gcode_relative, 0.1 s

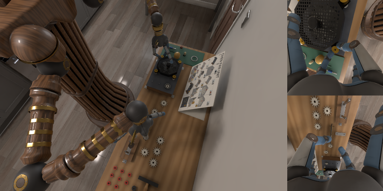R 494 -381 1136, 0 0 -100, -67 75 0, 40, tips 0 -30 179, 144 0 159, 0 30 179, -146 0 157. L 526 244 979, 28 -30 -91, -74 -67 0, 18, tips 0 19 178, 129 0 170, -1 -18 176, -130 0 170. Base. Camera 564 -538 1938, -10 39 -91, 98 22 -2

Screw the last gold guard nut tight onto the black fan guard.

T1 G91 G1 X0.0 Y0.0 Z0.0 A0.0 B0.0 C0.0 S40.2
T2 G91 G1 X0.3 Y-0.4 Z0.0 A0.0 B0.0 C-2.9 S2.7
T2 M100 (index) -2.7 0.0 1.3
T2 M100 (ring) 2.9 0.0 1.4
